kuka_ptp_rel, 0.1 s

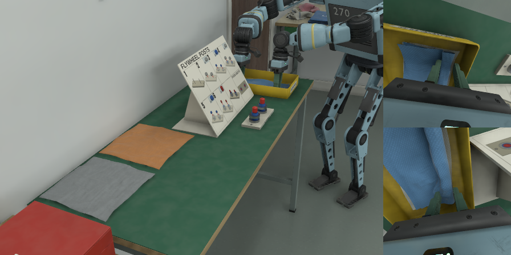R joints 95 12 -86 44 78 -70 -86, 667 -139 39, 15 8 -99, 87 47 17, 30. L joints 95 4 -92 61 -112 79 -2, 584 22 36, 16 8 -98, 87 46 17, 30. Torso joints 455. Base. Camera 1809 1257 721, -47 -76 -46, -84 54 -4

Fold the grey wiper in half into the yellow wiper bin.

; hold
